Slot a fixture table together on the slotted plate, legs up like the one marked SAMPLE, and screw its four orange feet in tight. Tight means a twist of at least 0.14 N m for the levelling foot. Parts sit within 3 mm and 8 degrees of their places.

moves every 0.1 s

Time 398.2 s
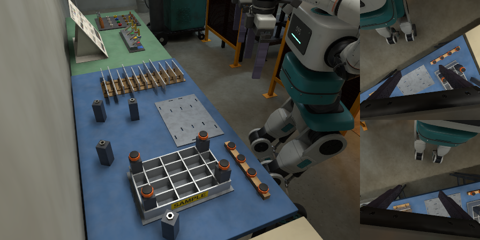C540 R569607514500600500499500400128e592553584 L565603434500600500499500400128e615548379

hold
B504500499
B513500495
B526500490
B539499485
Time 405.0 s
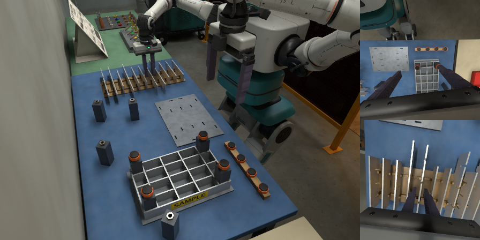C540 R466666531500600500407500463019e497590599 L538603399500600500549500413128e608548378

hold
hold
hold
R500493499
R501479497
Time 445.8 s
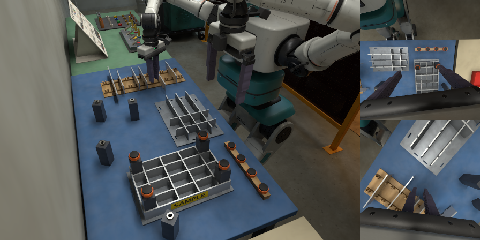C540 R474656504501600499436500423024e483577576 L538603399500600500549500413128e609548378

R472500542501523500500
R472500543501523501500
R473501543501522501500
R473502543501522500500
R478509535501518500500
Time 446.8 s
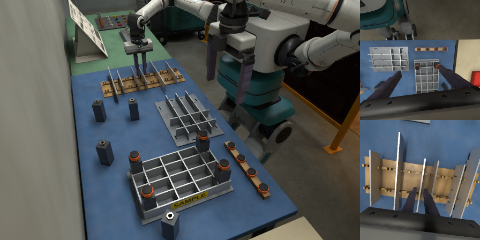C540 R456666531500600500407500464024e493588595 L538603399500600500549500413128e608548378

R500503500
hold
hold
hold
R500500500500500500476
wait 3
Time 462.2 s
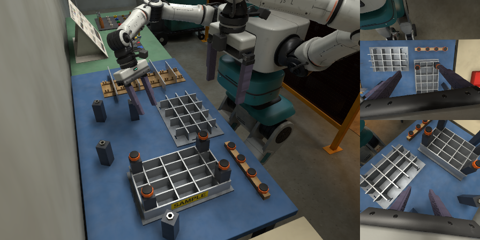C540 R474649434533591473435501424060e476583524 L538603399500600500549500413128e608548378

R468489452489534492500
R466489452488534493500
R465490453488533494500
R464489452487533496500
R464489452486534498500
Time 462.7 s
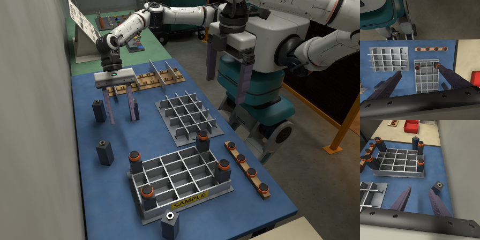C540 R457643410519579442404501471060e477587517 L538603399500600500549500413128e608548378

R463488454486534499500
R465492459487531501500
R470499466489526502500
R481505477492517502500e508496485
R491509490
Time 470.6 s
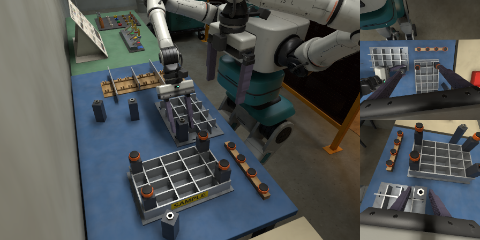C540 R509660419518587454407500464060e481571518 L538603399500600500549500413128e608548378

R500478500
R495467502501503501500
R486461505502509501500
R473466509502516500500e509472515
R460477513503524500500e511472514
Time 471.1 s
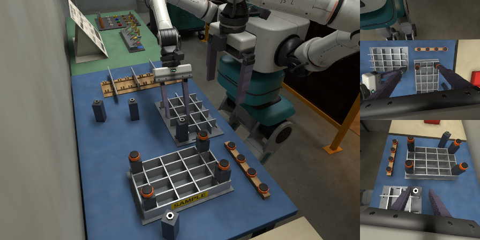C540 R502643421511588453403500477060e484561523 L538603399500600500549500413128e608548378

R452488516504530500500
R449495517504532500500
R448498518504532500500
R448499518505532500500
R449500518505532499500e505496495
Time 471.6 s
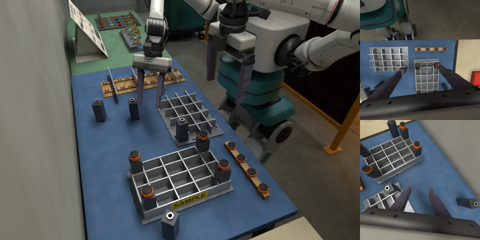C540 R474640431486591462407500536060e490551526 L538603399500600500549500413128e608548378

R451500519504531498500e496507498
R451500520503531498500e491513498
R450499520503532498500e490515495
R451500520503532497500e492516491
R452500519503532497500e492520488
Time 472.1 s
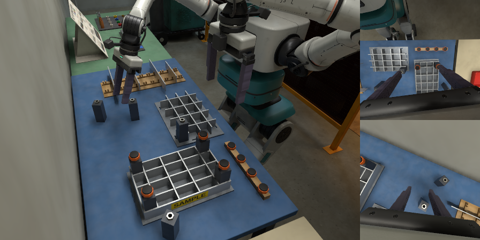C540 R447640441473594481444501583060e486558524 L538603399500600500549500413128e608548378

R453500519502532497500
R453499519501532497500e495522481
R458502517501528497500e495526479
R466509514501523498500
R478513509501515499500
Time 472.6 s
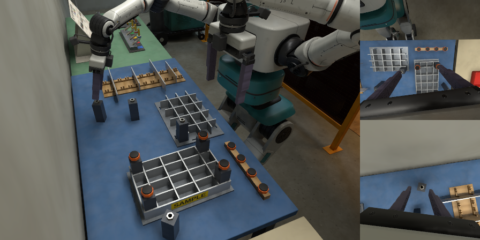C540 R423641451475597499497500600060e483571513 L538603399500600500549500413128e608548378

R490513504
R497509500500501501500
R500506499
R500503499
hold
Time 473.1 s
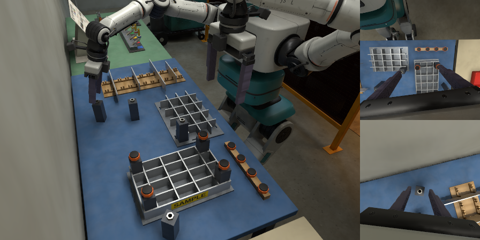C540 R421646452474597501502500600060e482575511 L538603399500600500549500413128e608548378

hold
hold
R500511500
R500523500
R500528500
R500526500e495515502
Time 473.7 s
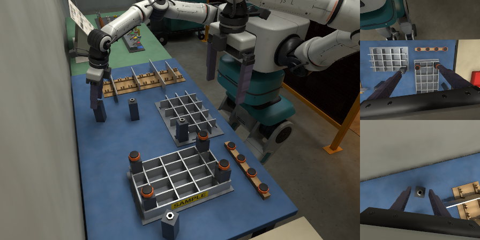C540 R421654452474597501502500600060e481578512 L538603399500600500549500413128e608548378

R500521500e496514504
R500515500
R500508500
R500504500
hold
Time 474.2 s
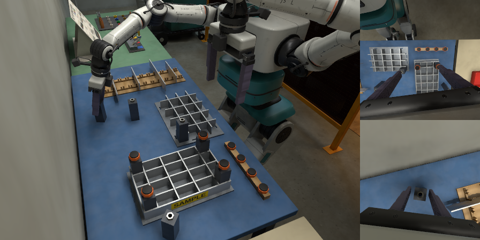C540 R421661452474597501502500600060e480583512 L538603399500600500549500413128e608548378

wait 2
R500500500500500500460
R500500500500500500460
R500500500500500500460
hold
R500500500500500500460
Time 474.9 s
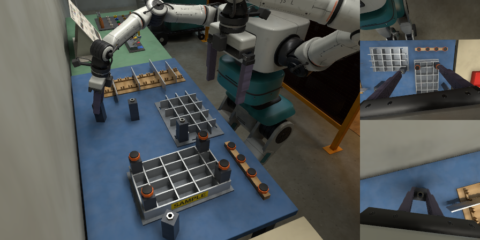C540 R421661452474597501502500600034e480583512 L538603399500600500549500413128e608548378

R500500500500500500465
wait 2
R500491500
R500476500
R502460500
R506451502500499500500
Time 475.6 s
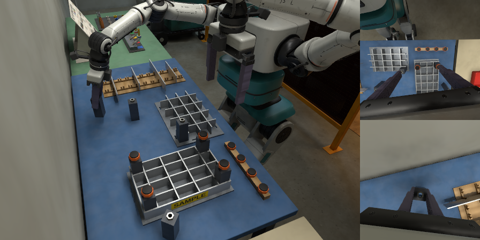C540 R421652452474597501502500600035e481578513 L538603399500600500549500413128e608548378

R517454507500497500500
R532465512500494500500
R543478517500492500500
R549489519500491499500
R551496519500491499500
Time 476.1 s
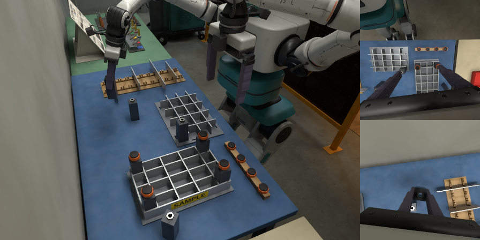C540 R436636458473596498492500600035e482562531 L538603399500600500549500413128e608548378

R551499519501491499500e507482533
R551500520501491499500e508484529
R551500520501491498500
R551502519500491498500
R551505519500491499500
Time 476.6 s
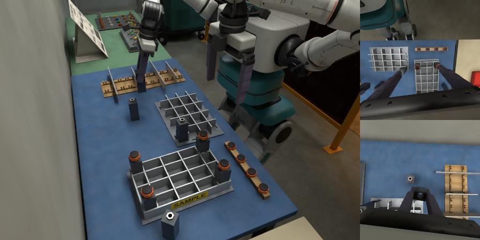C540 R467635470475596493473500596035e486554548 L538603399500600500549500413128e608548378

R546514517501492499500
R537528514501494499500e500501504
R524538509500496499500e496506496
R511539504
R503532501
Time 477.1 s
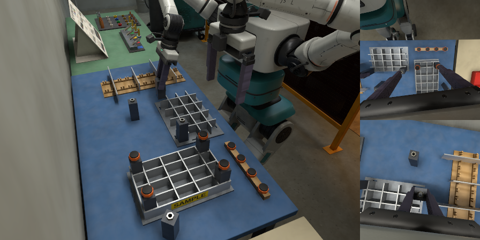C540 R483651476476597490464500593035e485556550 L538603399500600500549500413128e608548378

R500521500
R500512499
R501506500
R500502500
hold
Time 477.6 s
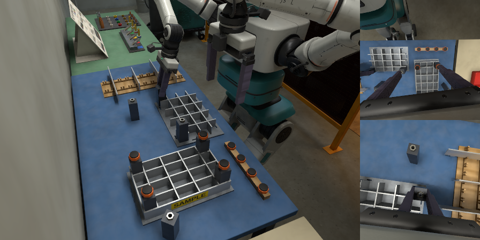C540 R483658476476597490463500593035e483559548 L538603399500600500549500413128e608548378

hold
hold
R503501500
R505502499501500500500
R505503498
R503502498
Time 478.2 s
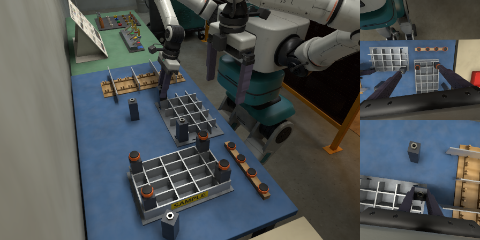C540 R485659476476597491464499593035e482559546 L538603399500600500549500413128e608548378

R502503499
R501503500
hold
R500501500
R500501500500500500500
hold
R500502500500500500525
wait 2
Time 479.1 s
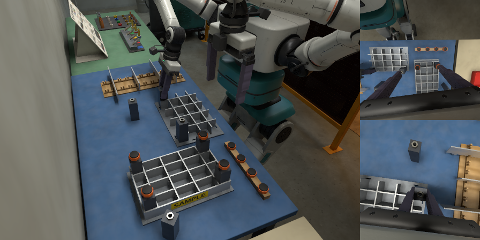C540 R485660476476597491464500593035e482559545 L538603399500600500549500413128e608548378

hold
hold
hold
R500497500
R500484500
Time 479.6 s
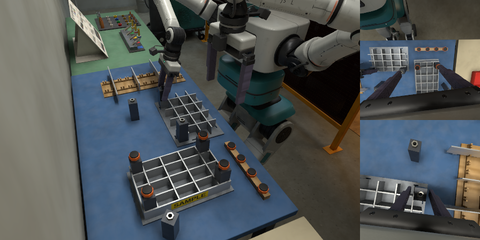C540 R485660476476597491464499593060e482559545 L538603399500600500549500413128e608548378

R498471499e508487510
R489466492501501497500e507489506
R478467484502502494500
R468476477503503492500
R463485473503504491500
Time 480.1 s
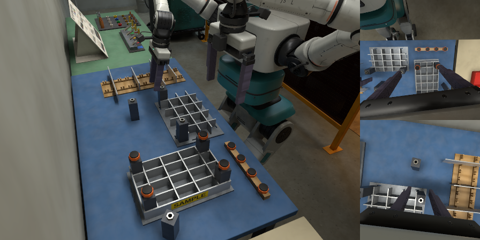C540 R479645471482598493465500594060e484557545 L538603399500600500549500413128e608548378

R462491471503504491500
R462494472503504491500
R467500476502503492500
R474506482501502495500
R485510490500502498500
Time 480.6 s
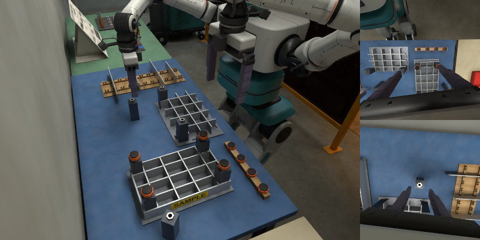C540 R458642455500600500472500596060e480566527 L538603399500600500549500413128e608548378

R495511496
R499509500
R499505500500500501500
R499502500
hold
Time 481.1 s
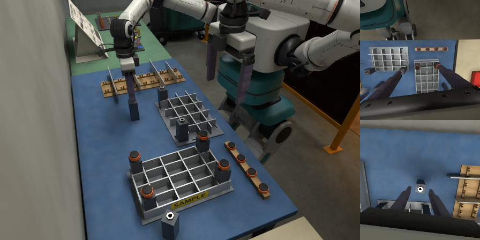C540 R457646454500600500473500596060e480569525 L538603399500600500549500413128e608548378

hold
hold
R500511500
R500523500
R500528500
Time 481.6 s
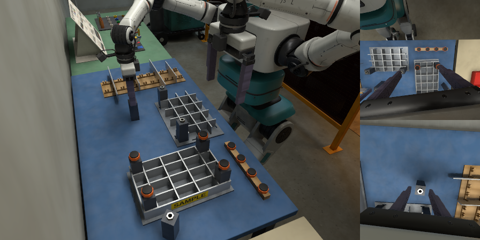C540 R457652454500600500473500596060e479571525 L538603399500600500549500413128e608548378

R500526500
R500521500
R500514500
R500508500
R500504500
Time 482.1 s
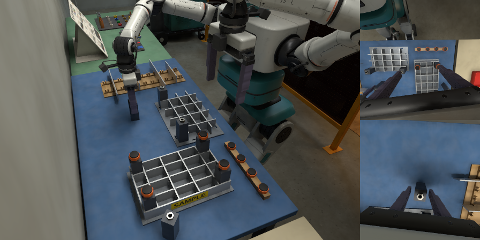C540 R457661454500600500473500596060e478575524 L538603399500600500549500413128e608548378

R500502500
hold
hold
R500500500500500500460
R500500500500500500460
R500500500500500500460
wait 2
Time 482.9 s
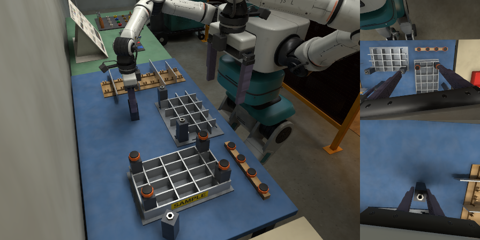C540 R457661454500600500473500596035e478576524 L538603399500600500549500413128e608548378

R500500500500500500460
hold
hold
R500497500e502495499
R500484500
R500468500
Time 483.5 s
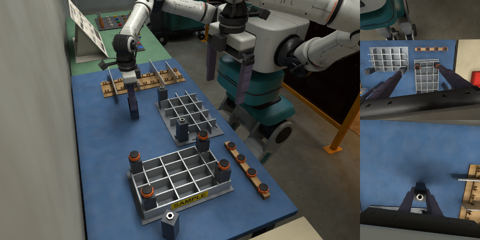C540 R457657454500600500473500596035e478573524 L538603399500600500549500413128e608548378

R500455500
R503450502
R515454508500499500500
R528462515
R537475521500498500500
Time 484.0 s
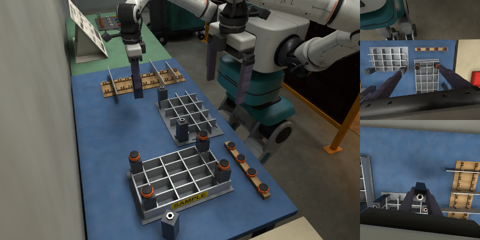C540 R463635458499600500472500596035e482562531 L538603399500600500549500413128e608548378

R543486525
R546494526501498499500e507485529
R547498527501498499500e508486526
R548500527501498499500e507490525
R548500527500498499500e507492523
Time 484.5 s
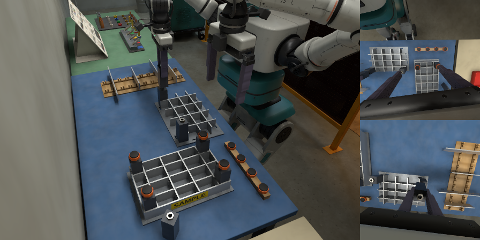C540 R491631474499600500468500595035e486554547 L538603399500600500549500413128e608548378

R547501527500498499500e508492521
R547503526501498499500e508493518
R546508525501498499500e507495513
R543515524501498498500e505496509
R533529518
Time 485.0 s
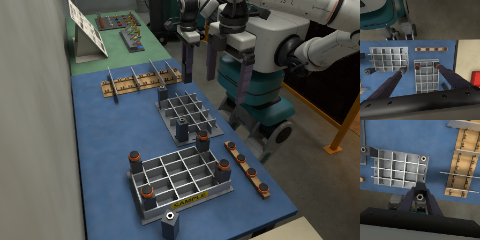C540 R515636488499600500464500593035e490550556 L538603399500600500549500413128e608548378

R521541511500499499500
R510543505
R503538502
R501526501
R501515500
